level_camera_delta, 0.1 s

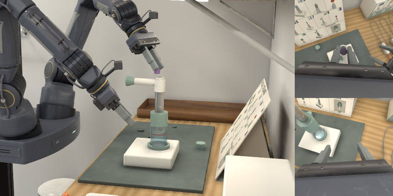R -52 346 1340, 66 74 12, 17 0 -98, 74. L 36 207 1499, 50 78 -39, -61 0 -79, 19. Base. Camera 1343, 0 21 98, 100 -1 0

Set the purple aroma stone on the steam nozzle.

R500500500500500500500 L508503494499500499497 B500500500
